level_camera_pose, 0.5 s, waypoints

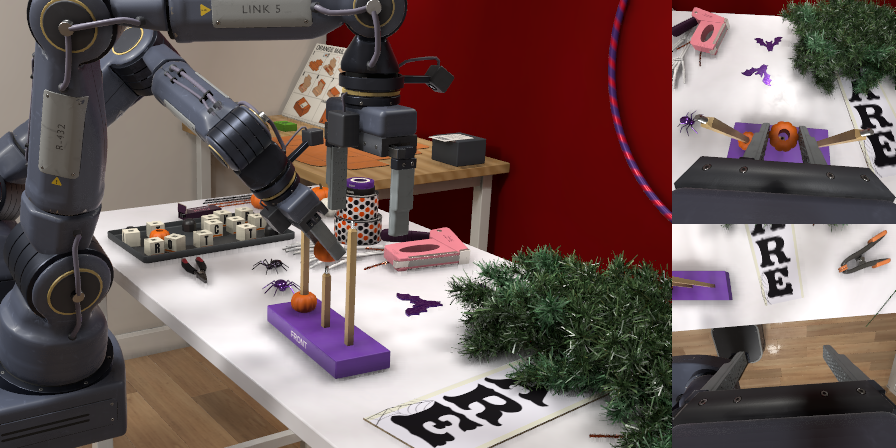R 41 268 997, 0 100 0, 54 0 -84, 110. L -1 411 1321, 56 77 30, 47 0 -88, 40. Base. Camera 571, 1 27 96, 100 -3 0
R510567499500600500554500416110 L500603580556577530547500412040 B500500500

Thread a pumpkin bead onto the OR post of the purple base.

L500608580557577530547500412038
